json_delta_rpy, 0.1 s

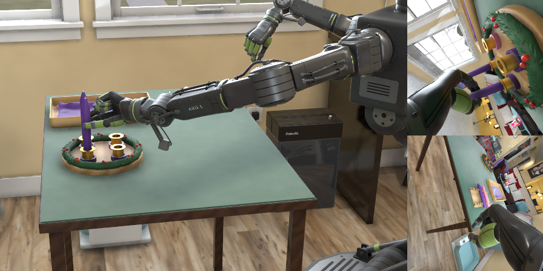R 622 -177 101, 25 1 -97, -1 100 0, 5, tips 15 32 124, 16 61 125, 6 44 74, -10 40 66, -22 39 60. L 562 664 120, 63 73 -28, -77 64 -6, 15, tips 14 -32 124, 22 -61 125, 7 -62 125, -10 -43 56, -22 -42 51. Base. Camera -649 1692 720, 58 -72 -38, -78 -63 1

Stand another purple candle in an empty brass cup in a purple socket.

{"left": {"position": {"x": 0.4, "y": -0.1, "z": -3.6}, "grip": 0.00, "thumb": {"thumb_x": -0.4, "thumb_y": 3.6, "thumb_z": 1.5}, "index": {"index_x": 0.0, "index_y": -1.8, "index_z": 0.5}, "middle": {"middle_x": 0.0, "middle_y": -1.6, "middle_z": 0.6}}}
